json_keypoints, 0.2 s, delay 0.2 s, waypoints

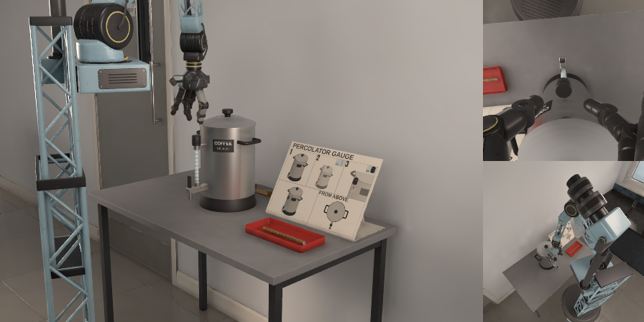R 411 280 1140, 0 1 -100, -27 96 1, 56, tips 0 -40 175, 30 114 166, 0 39 178, -30 114 166. Base. Camera -147 -1867 1519, 32 92 -24, 94 -33 0
{"arm": {"points": [410.4, 279.0, 1260.1, 420.7, 242.9, 1139.9, 400.4, 316.5, 1140.3], "thumb": [0.0, -40.4, 175.5], "index": [30.3, 113.8, 166.2], "middle": [0.0, 39.2, 178.0], "ring": [-30.3, 113.8, 166.2]}, "base": [0.0, 0.0, 0.000]}

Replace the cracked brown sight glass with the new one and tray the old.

{"arm": {"points": [399.5, 274.7, 1316.4, 410.9, 231.6, 1196.2, 387.0, 318.6, 1196.6], "thumb": [0.0, -47.6, 175.5], "index": [30.3, 124.2, 156.8], "middle": [0.0, 45.5, 178.0], "ring": [-30.3, 124.2, 156.8]}, "base": [-0.1, 0.0, 0.000]}
